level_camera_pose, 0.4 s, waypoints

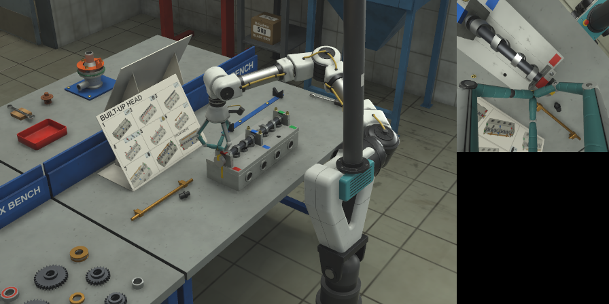R -55 1267 1945, -1 100 0, -46 0 -89, 4, tips 0 -6 165, 7 5 167, -9 5 167. Base. Camera 1388, -1 54 84, 100 2 0
R486817736499600500454500411004t500500500i500500500m500500500 B500500500

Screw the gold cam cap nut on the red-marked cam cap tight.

R486817736500600500400500501000t500505498i489494493m512494492
